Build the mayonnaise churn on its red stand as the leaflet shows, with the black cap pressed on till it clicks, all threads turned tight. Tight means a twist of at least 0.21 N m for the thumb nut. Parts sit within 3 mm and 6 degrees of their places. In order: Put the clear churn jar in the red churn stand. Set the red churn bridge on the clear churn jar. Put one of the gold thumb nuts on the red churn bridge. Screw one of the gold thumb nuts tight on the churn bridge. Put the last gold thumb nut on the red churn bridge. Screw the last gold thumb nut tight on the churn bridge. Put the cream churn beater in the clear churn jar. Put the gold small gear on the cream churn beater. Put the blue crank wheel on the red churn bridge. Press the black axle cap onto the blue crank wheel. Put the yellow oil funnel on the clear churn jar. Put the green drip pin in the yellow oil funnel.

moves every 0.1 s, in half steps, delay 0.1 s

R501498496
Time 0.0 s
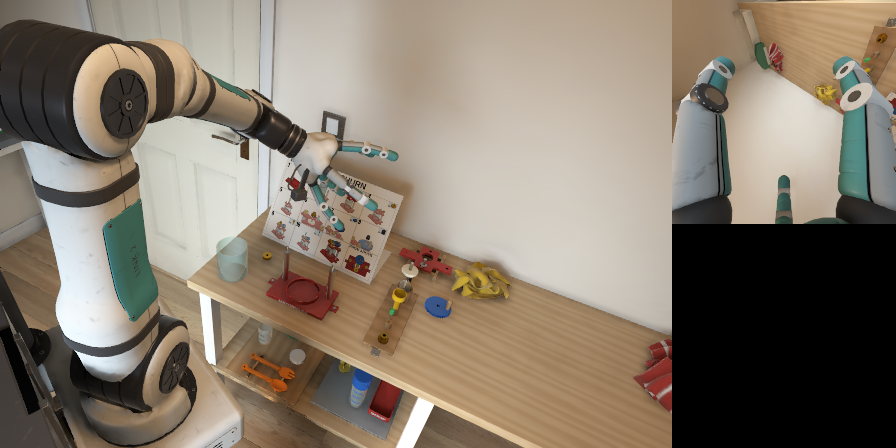C538 R524616429587550502488517598158t500410647i585472647m553573647r447573647l415472647e446544337

B502499502
B508497507
R502500498 B517494514
B527492520
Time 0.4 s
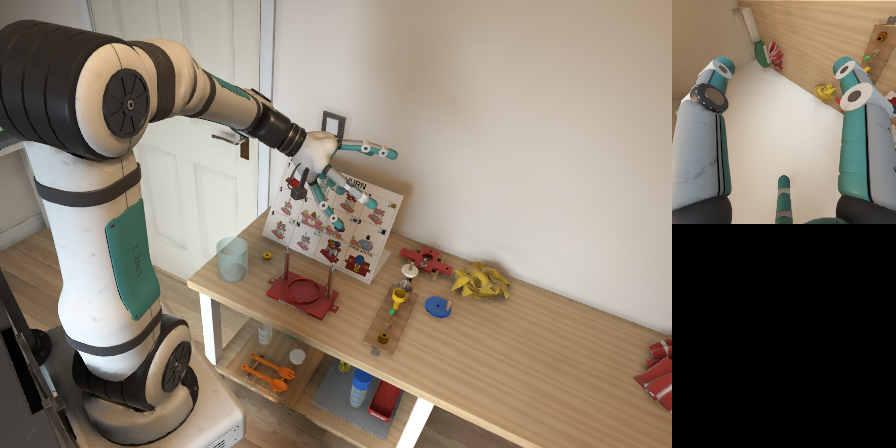C538 R524616430587549503487517598158t500410647i585472647m553573647r447573647l415472647e447544338

B534489526
B541487532
B546486537
B550485540
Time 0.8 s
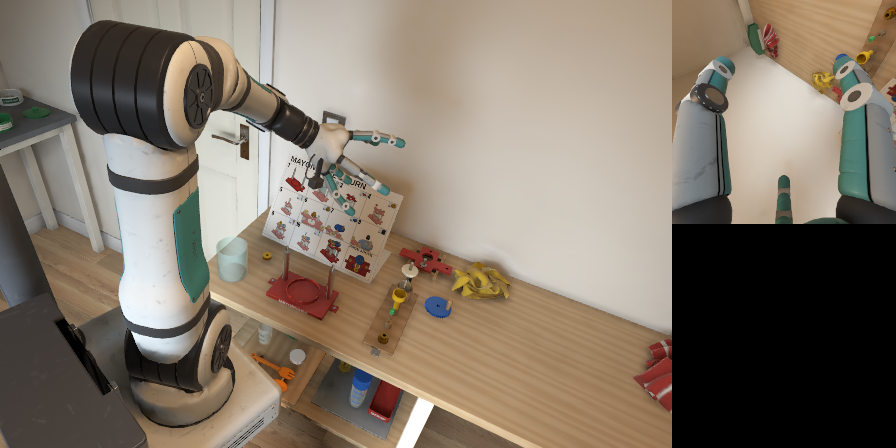C538 R530616445586550510479517596158t500410647i585472647m553573647r447573647l415472647e459544345

B552485542
B554484543
B553484543
B552485541
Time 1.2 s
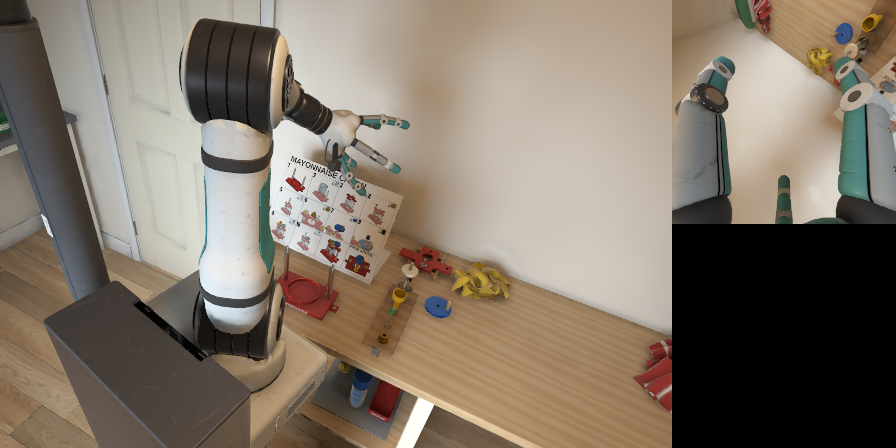C538 R536616469584550522465518592158t500410647i585472647m553573647r447573647l415472647e482544362

B549486538
B544487535
B538488531
B531490525
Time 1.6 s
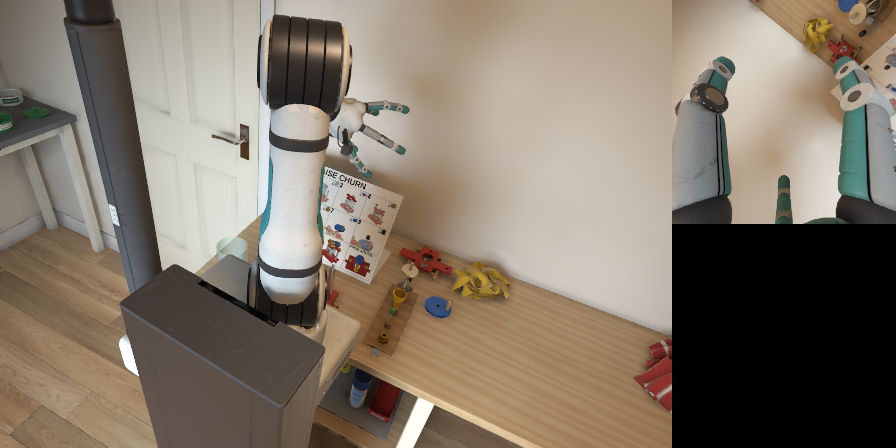C538 R539616489581550531456518588158t500410647i585472647m553573647r447573647l415472647e496544376

B523492519
B515495512
B507498506
hold
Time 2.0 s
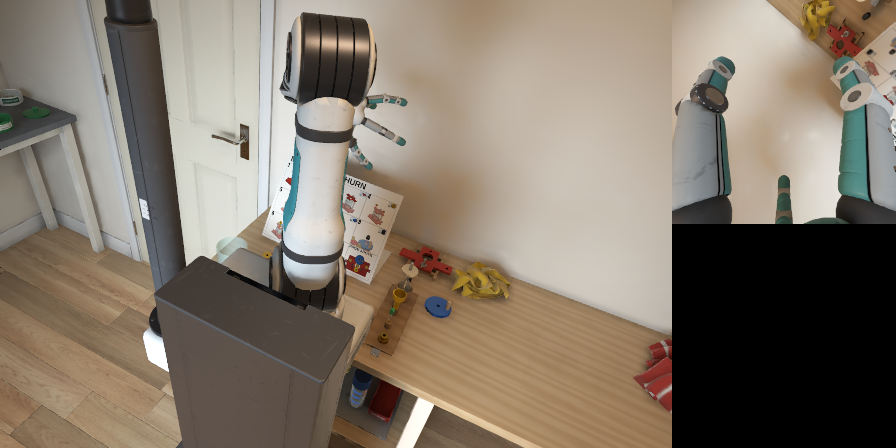C538 R539616496580550534452518586158t500410647i585472647m553573647r447573647l415472647e501544381

hold
hold
hold
hold
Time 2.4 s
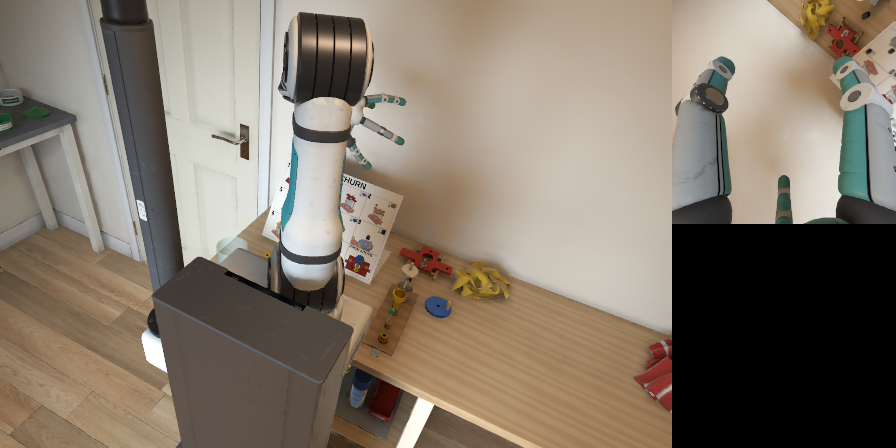C538 R538616495580550534452518586158t500410647i585472647m553573647r447573647l415472647e500544381

R503506496e500508500
R501520496e500522500
R501536496e500536500
R500548498e499542504
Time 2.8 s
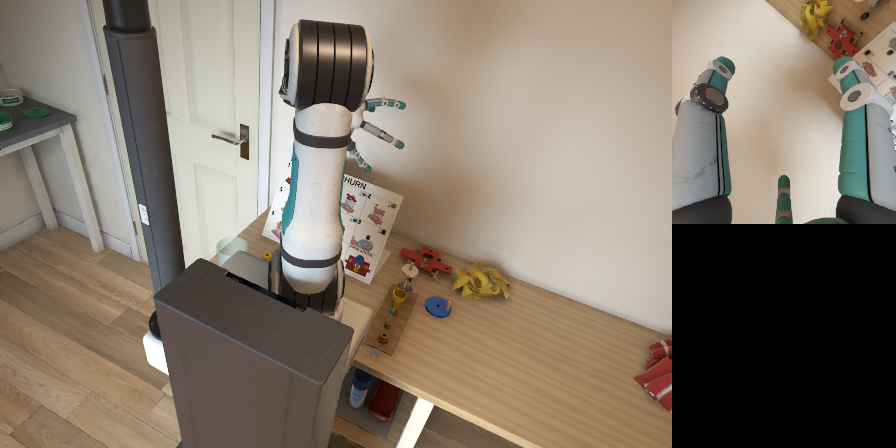C538 R538621495580550534452518586158t500410647i585472647m553573647r447573647l415472647e501548381

R502550498e499542504
R502546498e500542502
R503540496e500542500
R501538496e500542498
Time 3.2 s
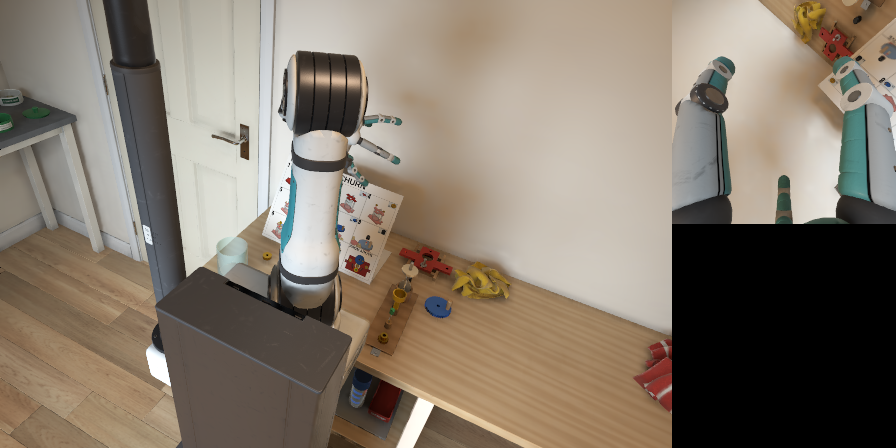C538 R538631495580550534452518586158t500410647i585472647m553573647r447573647l415472647e500558382

R501538496e500542500
R502534498e500542498
R502522498e501538494
hold
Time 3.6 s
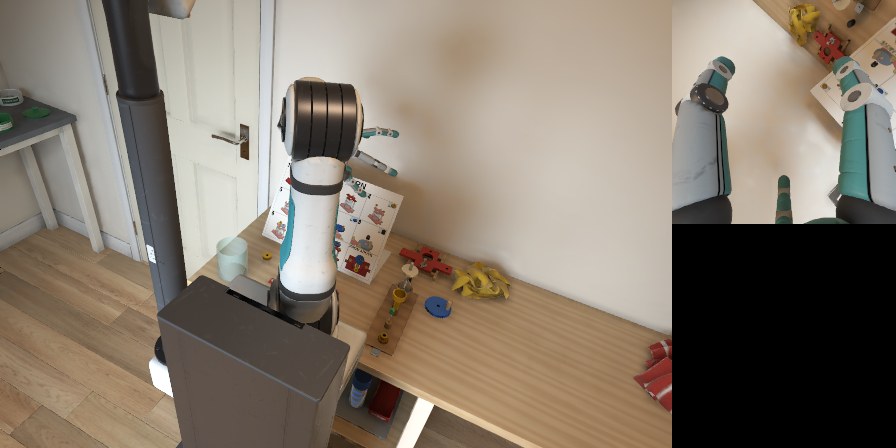C538 R538639495580550534452518586158t500410647i585472647m553573647r447573647l415472647e501566381

hold
hold
hold
hold
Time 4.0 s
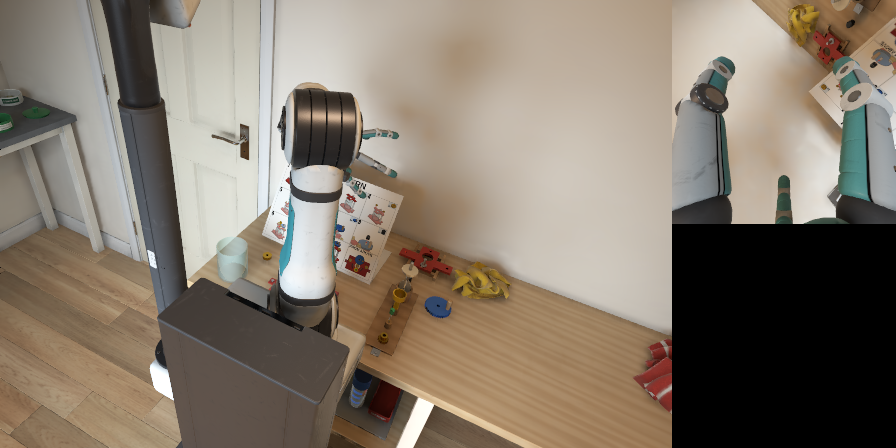C538 R538638495580550534452518586158t500410647i585472647m553573647r447573647l415472647e501567381

Ri501500500l499500500
Ri507498497l493498497
Ri514496493l486496493
Ri518494489l482494489
hold
Ri512496491l488496491
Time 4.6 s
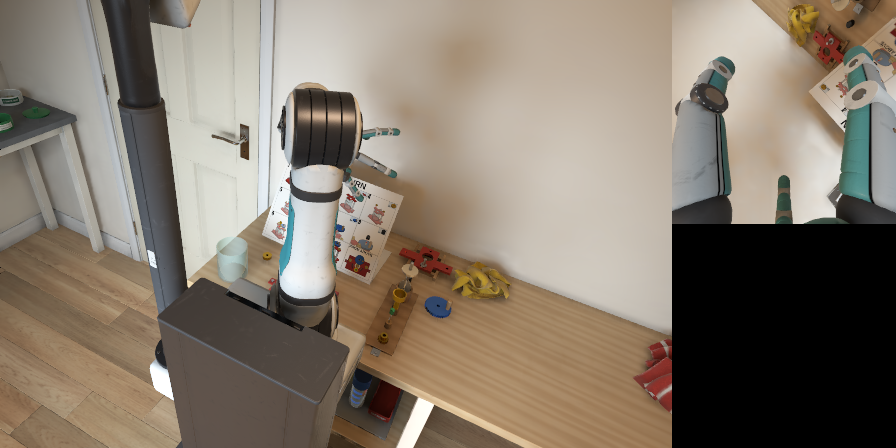C538 R538638495580550534452518586158t500410647i598468641m553573647r447573647l402468641e501567381

Ri510497492l490497492
hold
hold
R483508493494492499500t500503500m498498500r502498500
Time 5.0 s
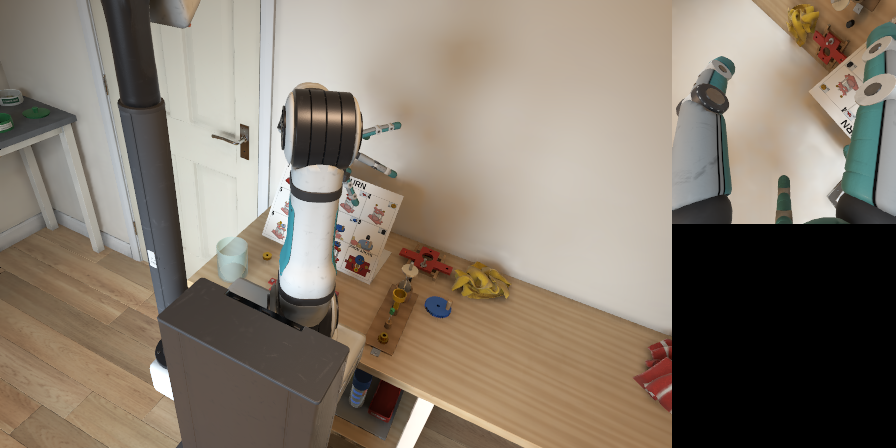C538 R538639495580550534452518586158t500410647i612464630m553573647r447573647l388464630e501567381

R463516489485482495500t500506500m496495500r504495500
R438526482471468490500t500509500m495493500r505493500
R423534479460454488500t500506500m499499500r501499500
R413540477450444484500t500508502i498500501m496495502r504495502l502500501
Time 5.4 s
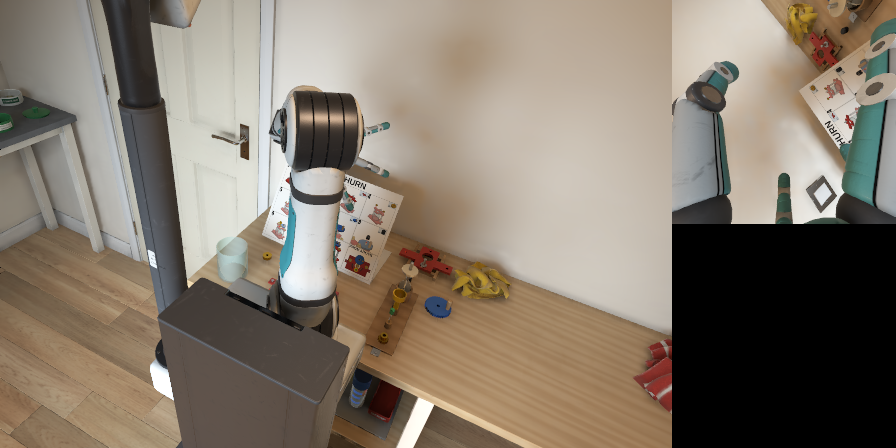C538 R528643493576551540439533573148t500418647i612464630m548567647r452567647l388464630e501567377

R413542477445438479500t500497500i501500499m500499500r500499500l499500499
R416542479446436475500t500499499m499497499r502497499
R420542482446434473500t500501499m499499499
R422540483446432473500t500503500m499499500r500499500
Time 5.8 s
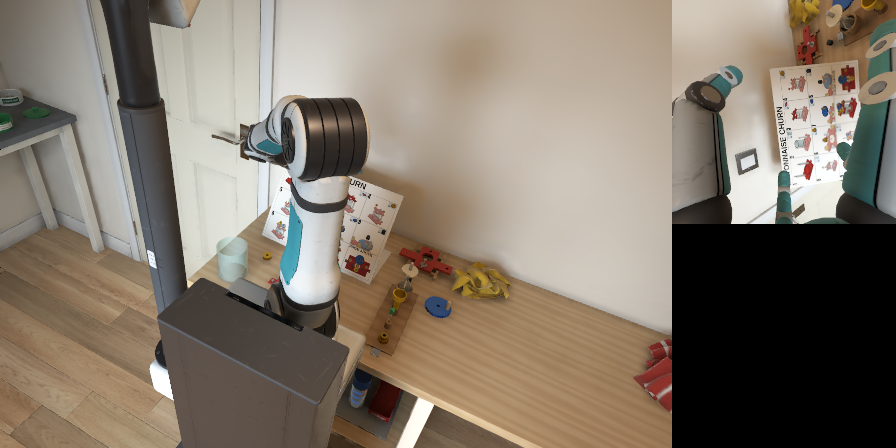C538 R509652489564558551426564521144t500419647i613464629m547564647r453564647l387464629e503567375

R424540483449432471500t500515502i496501504m492489502r507490502l504501504
R426540483451430470500t500500499i500499500m500500499r501499500l500499500
R427542486452428466500t500502500i499500500m499498500r502498500l501500500
R427544486456428467500t500494499i501500499m503504499r497504499l499499499
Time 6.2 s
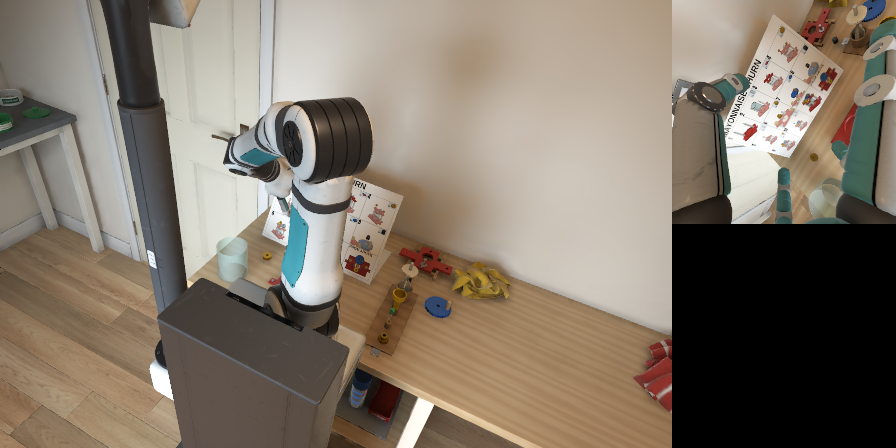C538 R492661486550565557448575459132t500426647i612463630m543560648r457560648l388464630e503567375

R425546485458428467500i501500499r498503499l499500499
R423550485460426466500i504499496l497499497
R421554486462424464500
R419558486466426465500i503499497
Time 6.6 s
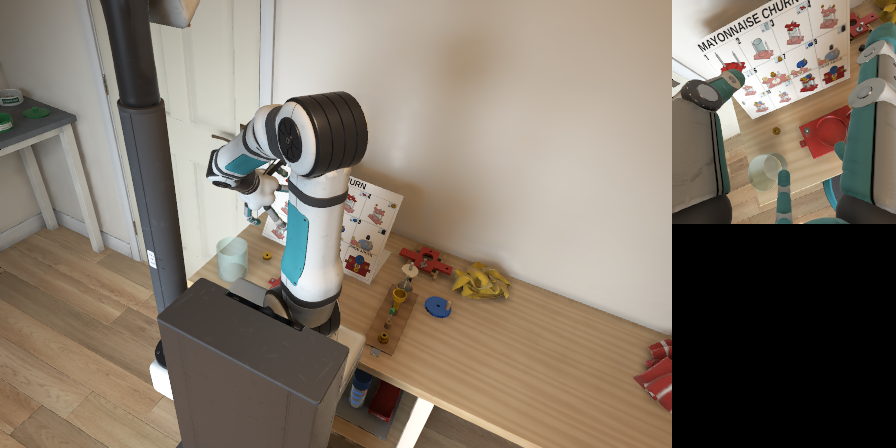C538 R475672483537572559501563423139t500423647i611464631m545562647r454563647l389464631e499567381

R419562488470430468500
R420568490475436473500i503499497
R425572495480444478500
R439576500487456485500
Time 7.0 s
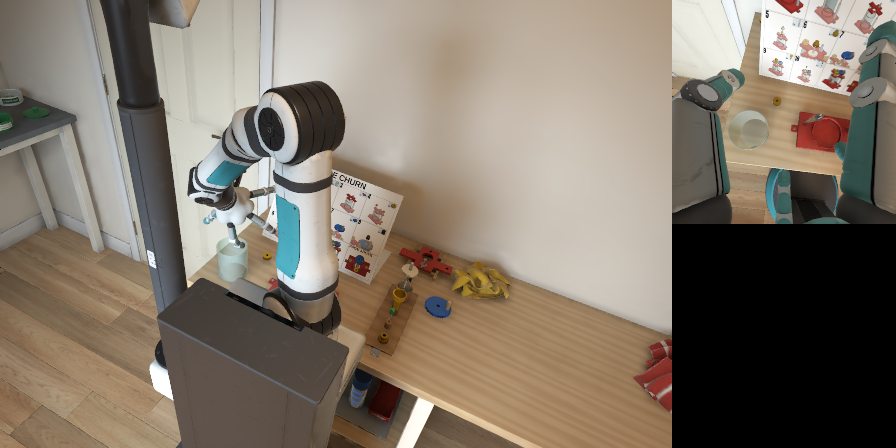C538 R459685481526576559548543424139t500422647i611464631m545562647r454563647l389464631e492568388

R452578505492470490500i502499498
R472566509495482495500
R490546508496492497500
R501522504i500500499
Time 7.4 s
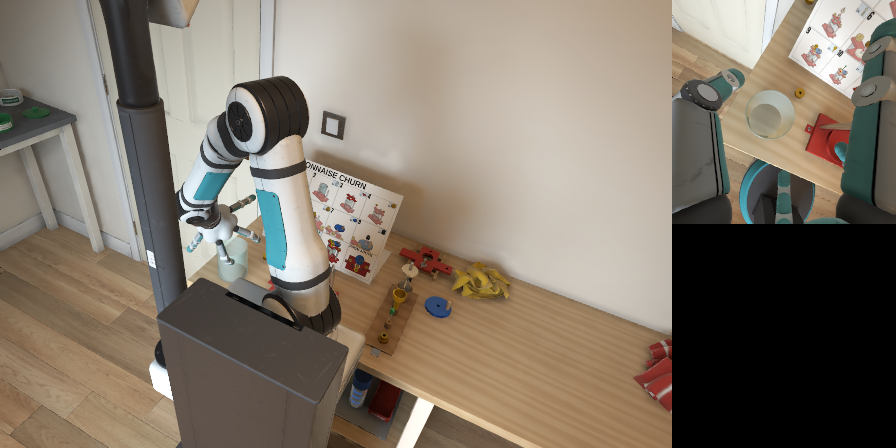C538 R447701482519579559569531435139t500422647i613463629m545562647r454563647l389464631e480572400

hold
hold
R502498498
Ri502499498
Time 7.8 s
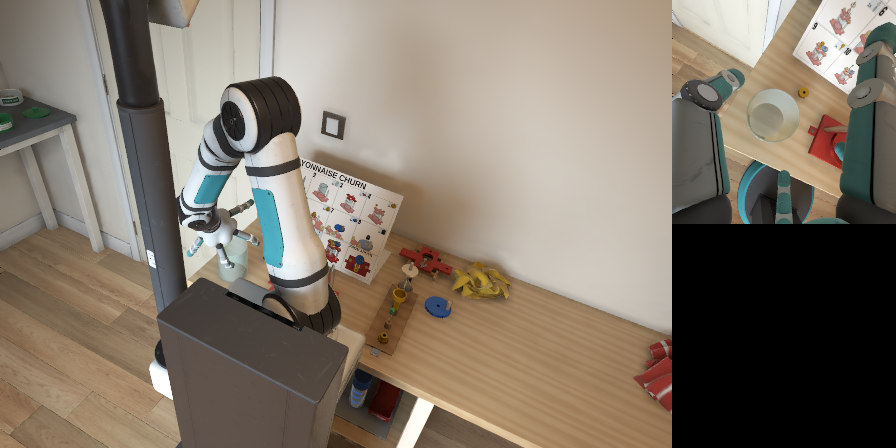C538 R447704483519579558570531436139t500422647i609465633m545562647r454563647l389464631e478573402

Ri502499498
R502498498
Ri504499496
hold
R502498498
Ri502499498
hold
R500504500
R495514505i504499496
R492528509
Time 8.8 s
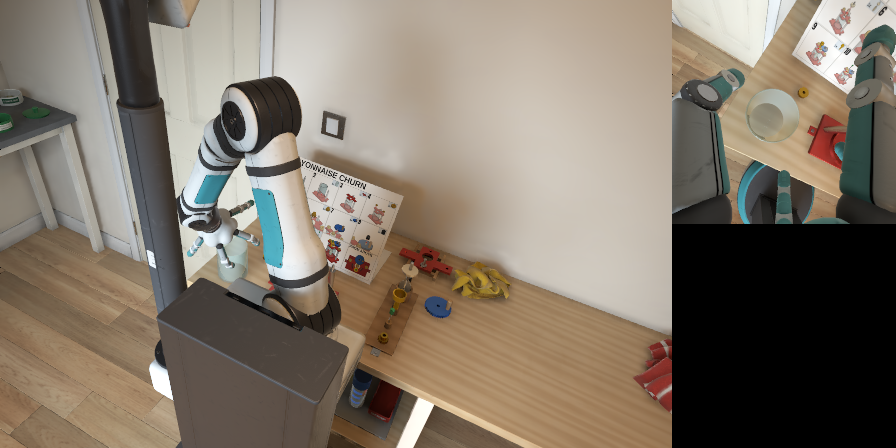C538 R447704483519579558570531436139t500422647i609464633m545562647r454563647l389464631e477574403

R491540513
R497548516
R503550515
R507548516
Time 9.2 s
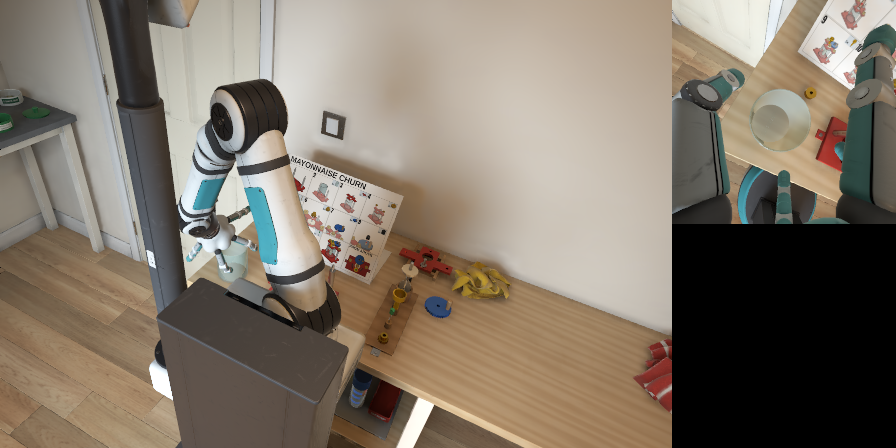C538 R446714486519579558570530435139t500422647i609465633m545562647r454563647l389464631e471579411

R507546514
R506540511t500503500m499498500r502497500l499500498
R504530509t500507500m497495500r504494500
R503518505t500510500m495493500r506492500
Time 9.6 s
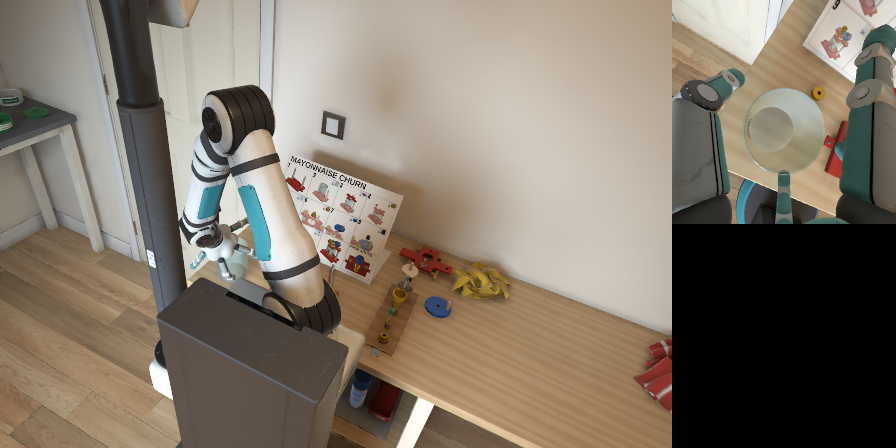C538 R447722489519579558570530435138t500423647i609465633m545562647r455563647l389464631e467583417

Rt500509500m494492500r506491500
R502500498t500507500m493491500r506491500
R502498498t500505500m493491500r507491500
Rt500505500m493491500r507491500
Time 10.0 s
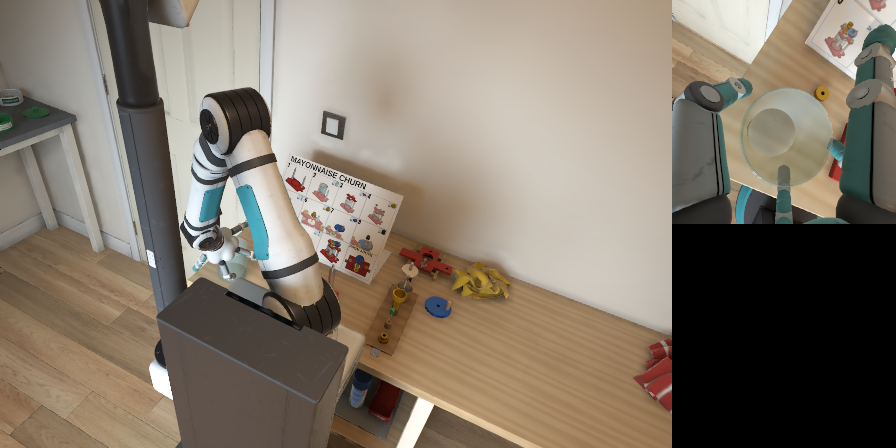C538 R447725490519579558570531436112t500435647i609465633m538551647r463551647l391465633e466585419

Rt500506500m494491500r500501500
Rt500507500m494491500r498503500
Rt500508500m497495500
Rt500494500m497496500
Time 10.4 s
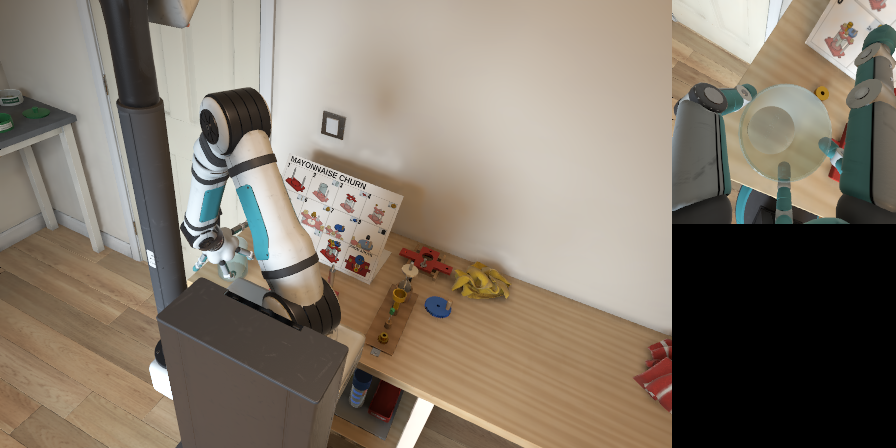C538 R447725490519579558570531436098t500442647i609465633m530541647r464550647l391465633e466585419

Rt500502499m498497499r502497500
Rt500510498i501500499m494492498r506491499l498499498
Rt500519497i498501501m492489497r509487499l501500501
Rt500518497i496501504m491487496r509488498l504501503
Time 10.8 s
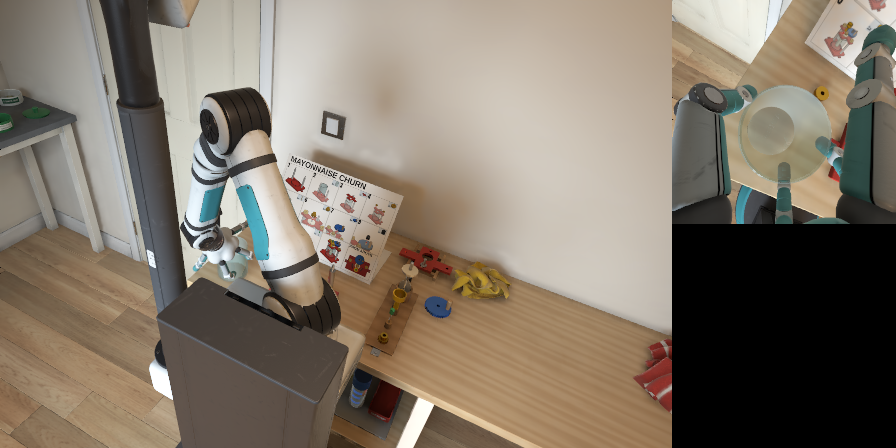C538 R447725490519579558570531436094t500442646i608465634m529540647r466547646l392465634e466585419

Rt500519497i496501503m490485496r510487498l505502504
Ri496501503l505502504
Ri496501503l506502504
Ri496501503
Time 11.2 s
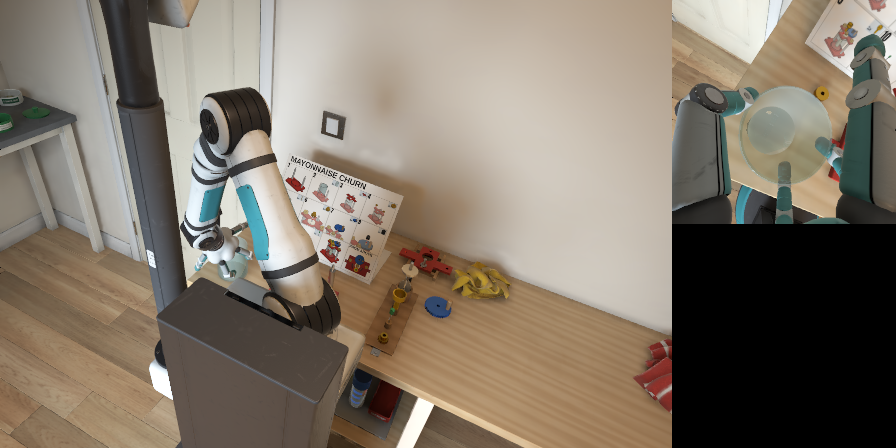C538 R447725490519579558570530436092t500444646i603467638m528540646r467547646l397467637e466585419

hold
Ri499500500m490484496l505501503
hold
Rl505502503
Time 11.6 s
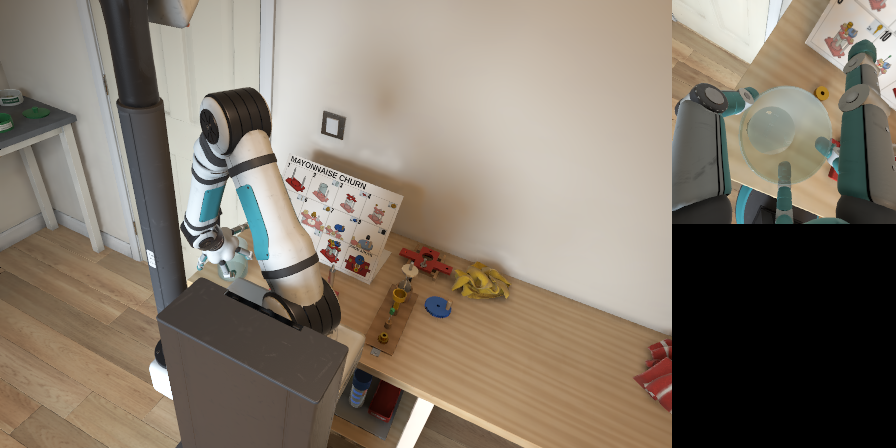C538 R447725490519579558570530435092t500443646i598468641m528539646r467547646l403468642e466585419

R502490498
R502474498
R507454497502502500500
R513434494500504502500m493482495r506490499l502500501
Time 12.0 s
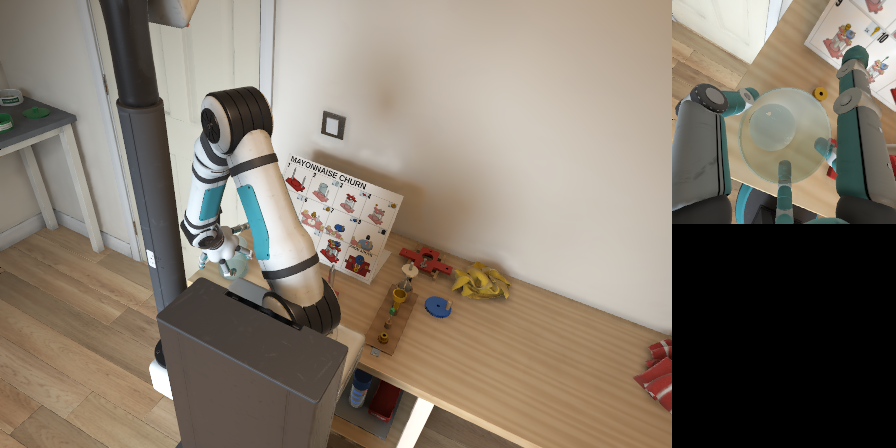C538 R447722490519579558570530435090t500444646i595469643m527540647r469545646l407470644e469582416

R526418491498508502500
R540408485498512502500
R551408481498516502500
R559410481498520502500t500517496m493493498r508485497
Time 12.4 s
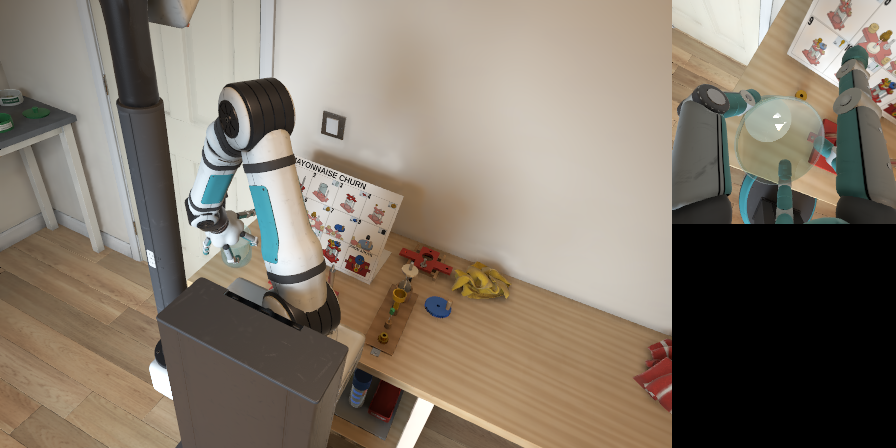C538 R453704488522580556565531431070t500456644i595469643m523527643r472541646l408470644e482572403

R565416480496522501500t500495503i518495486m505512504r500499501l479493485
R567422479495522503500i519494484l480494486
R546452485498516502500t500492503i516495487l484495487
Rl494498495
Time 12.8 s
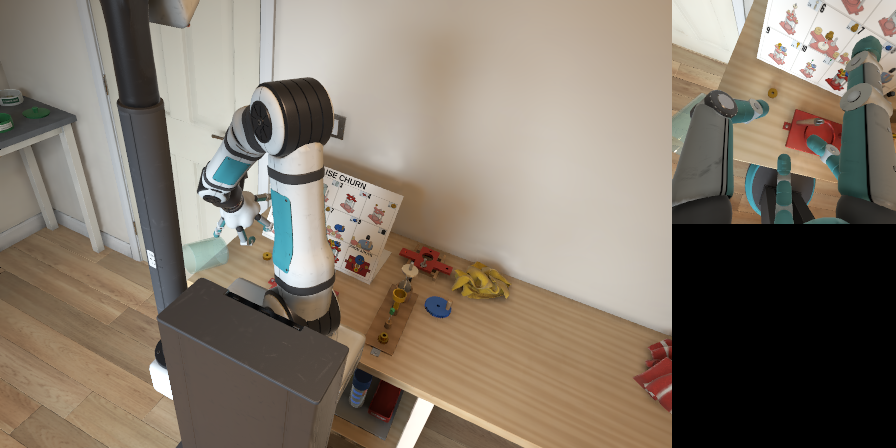C538 R466689484527582551554530422069t500457646i606466636m524533646r474536646l393465635e492568391

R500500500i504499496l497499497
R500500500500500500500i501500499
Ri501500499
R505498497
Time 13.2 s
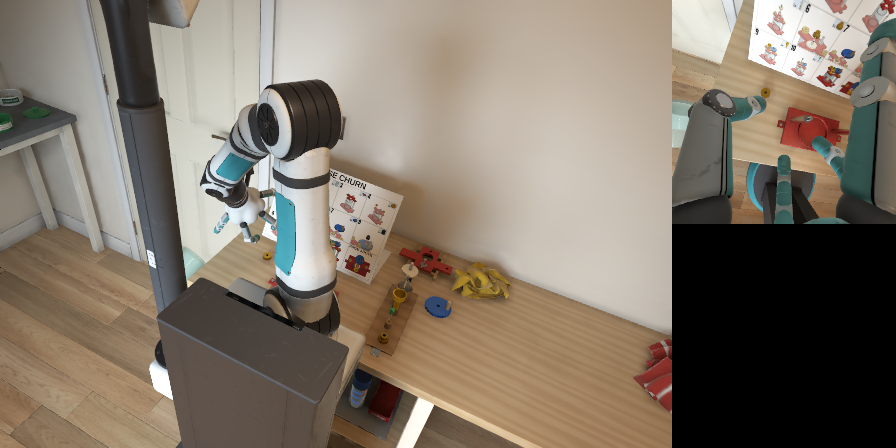C538 R467687483529582549552530420075t500455647i611464631m526537646r473537646l388463630e493568390

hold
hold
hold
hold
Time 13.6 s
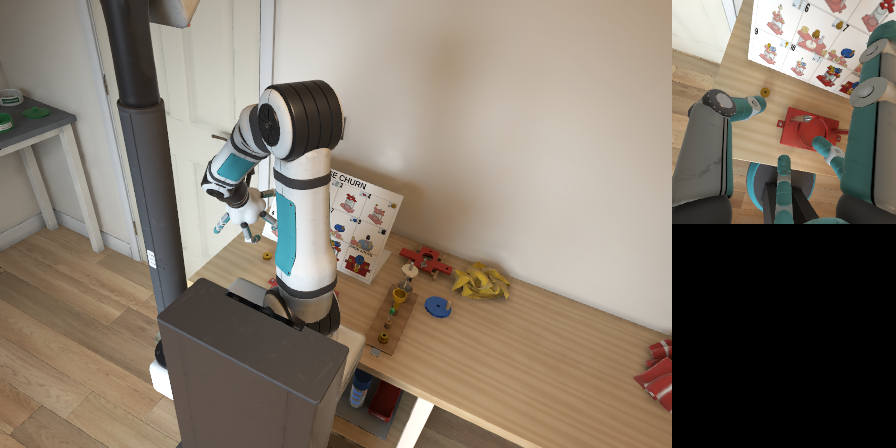C538 R468687483529582549552530420075t500455647i611464631m526537646r473537646l387463629e493568389

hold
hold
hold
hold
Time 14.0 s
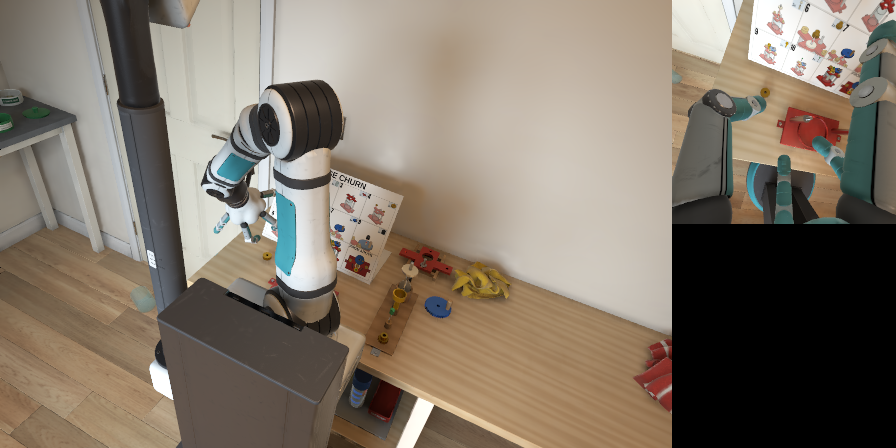C538 R468687483529582549552530420075t500455647i611464631m526537646r473537646l387463629e493568389

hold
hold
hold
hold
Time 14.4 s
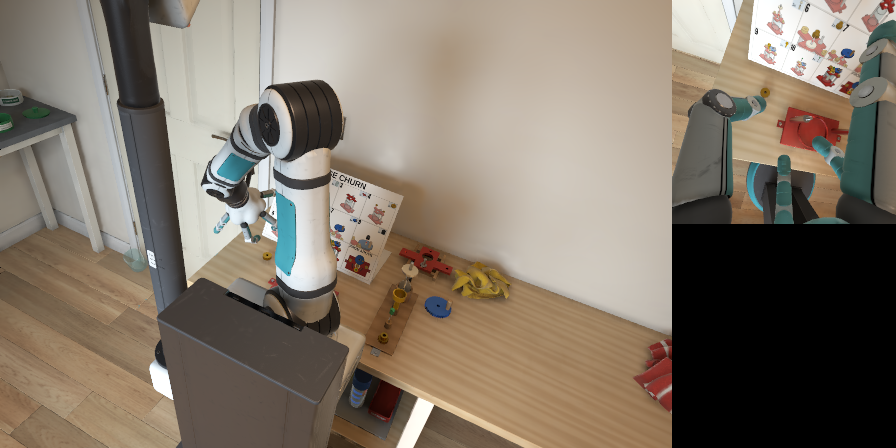C538 R468687483529582549552530420075t500455647i611464631m526537646r473537646l387463629e493568389

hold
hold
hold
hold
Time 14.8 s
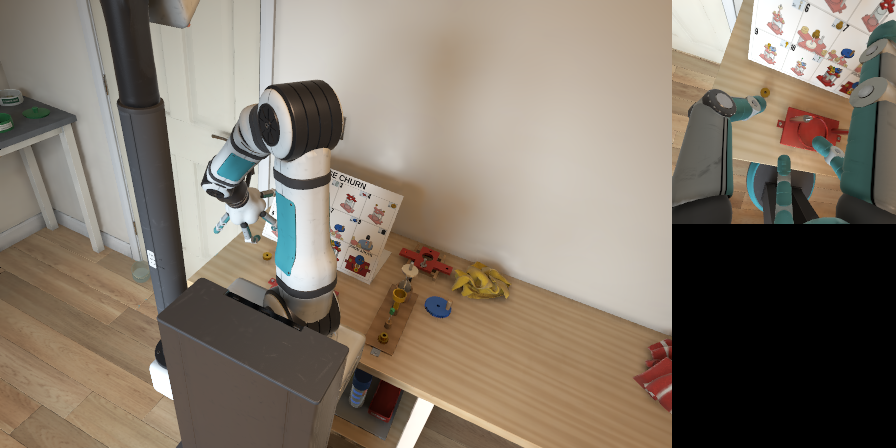C538 R468687483529582549552530420075t500455647i611464631m526537646r473537646l387463629e493568389

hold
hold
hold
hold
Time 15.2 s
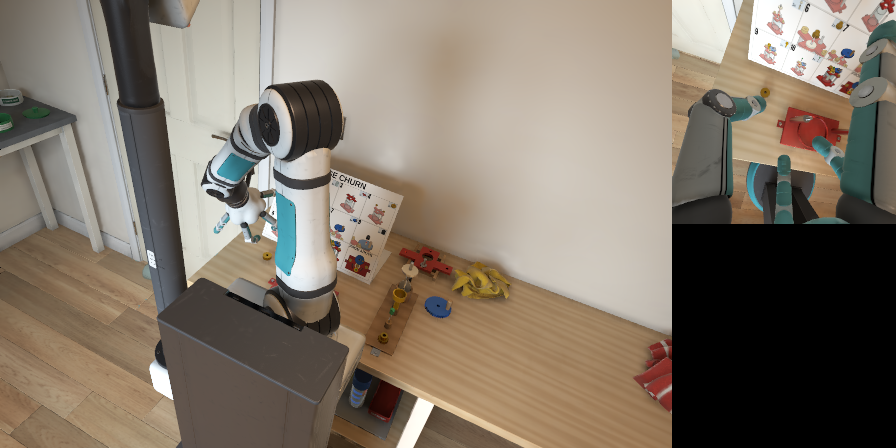C538 R468687483529582549552530420075t500455647i611464631m526537646r473537646l387463629e493568389

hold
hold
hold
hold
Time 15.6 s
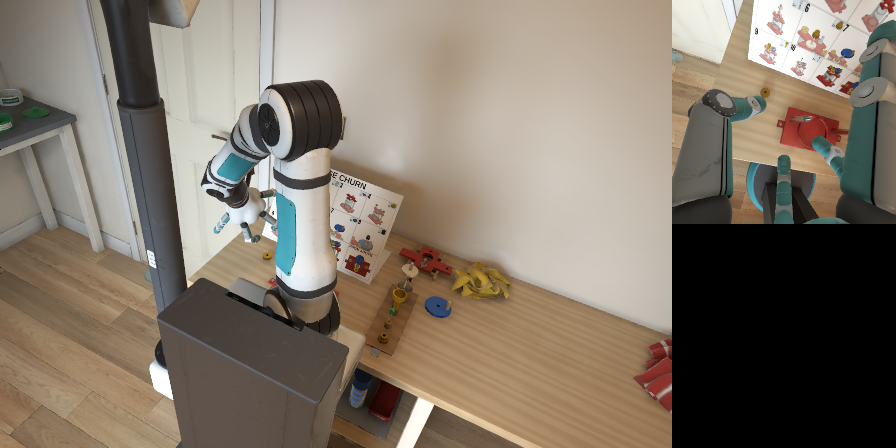C538 R468687483529582549552530420075t500455647i611464631m526537646r473537646l387463629e493568389

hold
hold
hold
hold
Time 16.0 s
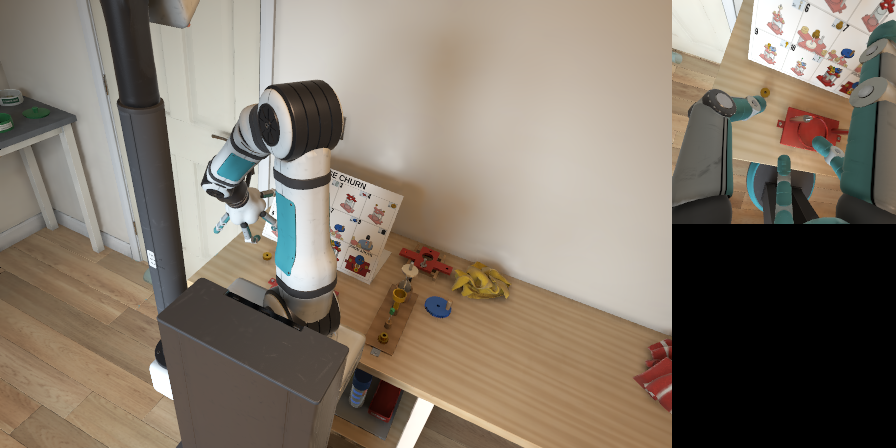C538 R468687483529582549552530420075t500455647i611464631m526537646r473537646l387463629e493568389

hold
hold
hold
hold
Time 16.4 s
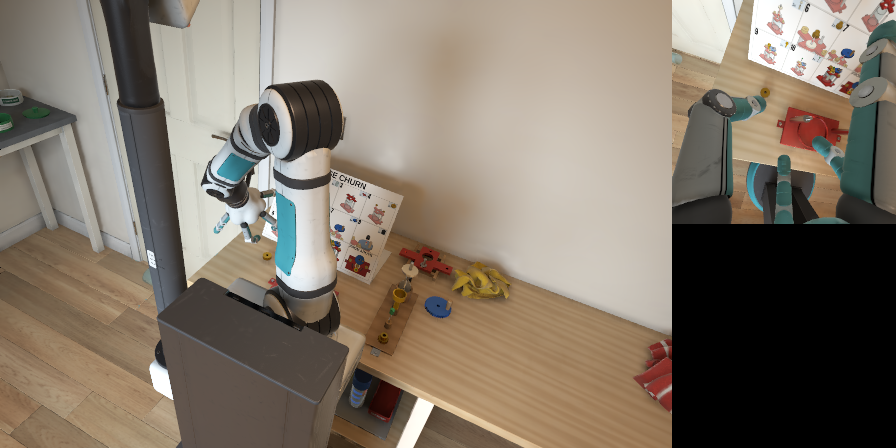C538 R468687483529582549552530420075t500455647i611464631m526537646r473537646l387463629e493568389

hold
R487500504500498500500t500499500m501501500r499501500
R470502508502494500500t500495500m503504500r497504500
R450506515504492503500t500492500m505507500r495506500
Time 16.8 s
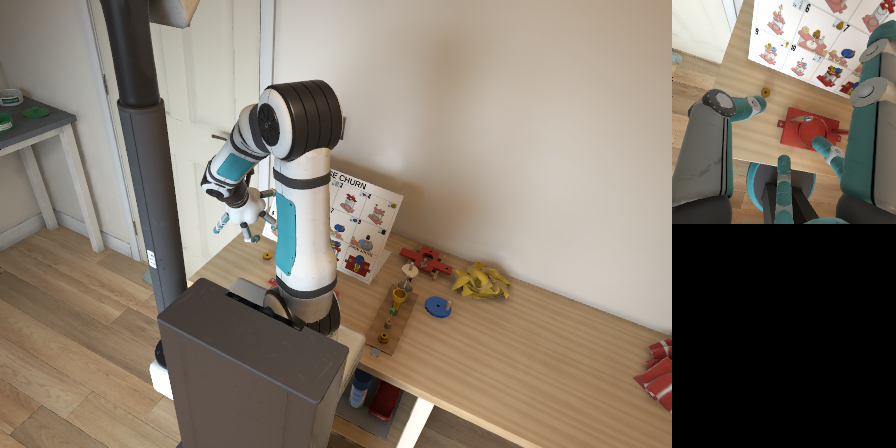C538 R467687483529582550552530420075t500454647i611464631m526537646r473537646l387463629e493568390

R435508518505490505500t500490500m506508500r494508500
R424510522505488505500t500489500m507509500r493509500
R418510523505490505500t500489500m507509500r493510500
R416512524507490505500t500489500m507510500r493510500
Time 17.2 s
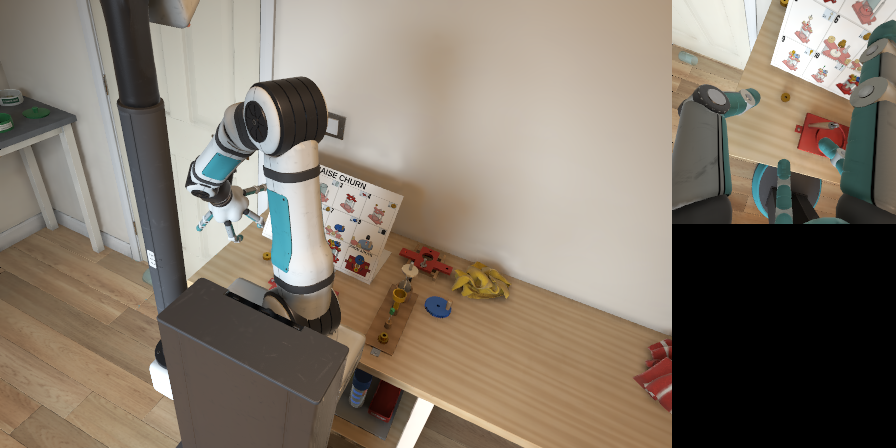C538 R453689488523581554557533425096t500443647i612464631m533545647r467545647l387463629e487570395

R414512524509492508500t500489500m507510500r493509500
R416510524508492510500t500489500m507509500r493509500
R416510524508494510500t500489500m507509500r493509500
R416510524509494508500
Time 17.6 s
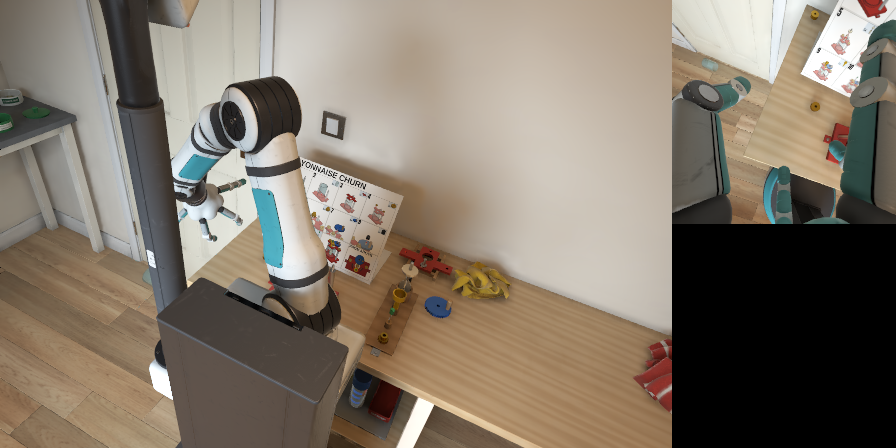C538 R432692494515579560560541431128t500427647i612464630m542558647r457558647l387463629e475575404

R416512524506494509500
R416510524506496509500
R416510524506496509500
R416510524506496509500
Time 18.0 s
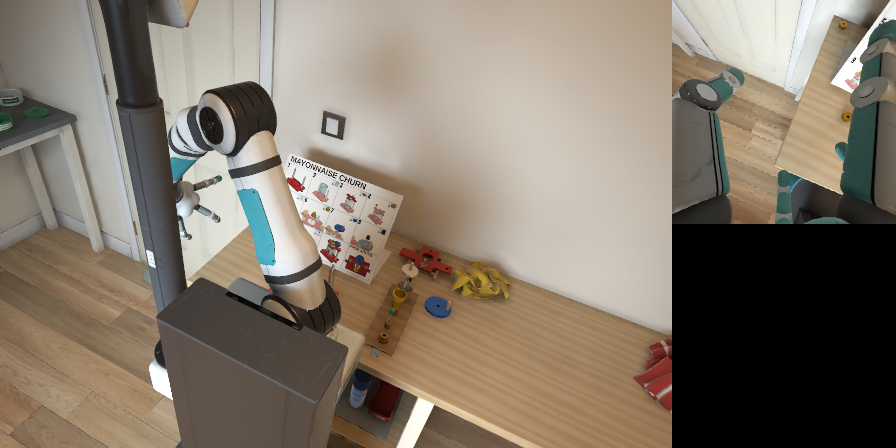C538 R415694499509577564559547435140t500422647i612464630m546563647r454563647l387463629e467579408

R418510524506496509500
R422510521505496507500
R431508519505494505500
R448504514
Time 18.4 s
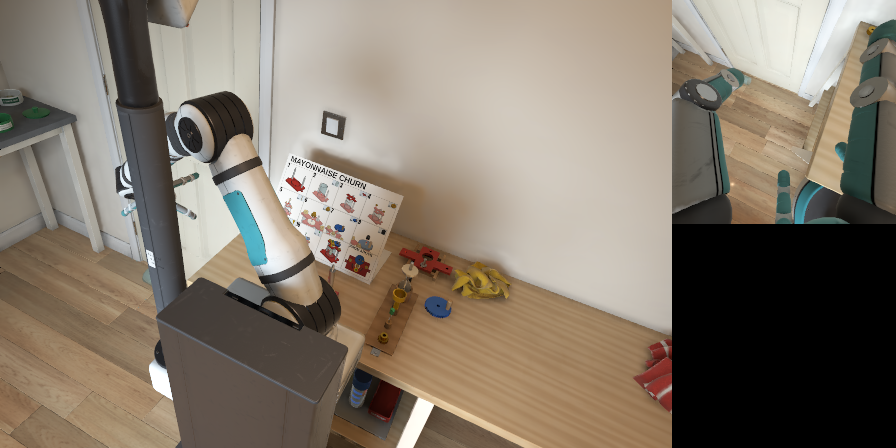C538 R395697505503574567558553438140t500422647i612464630m546563647r454563647l387463629e456588414

R467502510502498502500
R485500505
R496498501
hold
